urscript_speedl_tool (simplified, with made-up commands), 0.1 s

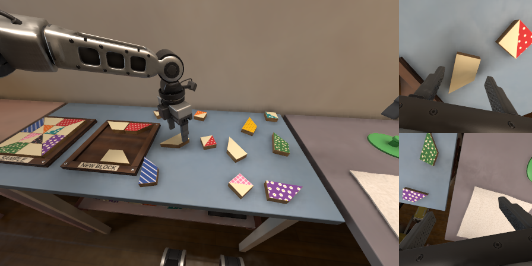R 413 135 227, 0 100 0, 94 0 35, 110. L -74 304 339, 0 100 0, 64 0 -77, 70. Base. Head 6 42. Camera 358, 0 67 74, 100 0 0

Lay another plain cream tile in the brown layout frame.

right: speedl(in_tool([0.000, 0.000, 0.000, 0.00, 0.00, 0.00]), a=5)
right: rq_move(0)
left: speedl(in_tool([-0.006, -0.004, 0.070, 0.00, 0.00, 0.00]), a=5)
left: rq_move(92)
set_base([0.000, 0.000, 0.00])
set_head([0.00, 0.00])
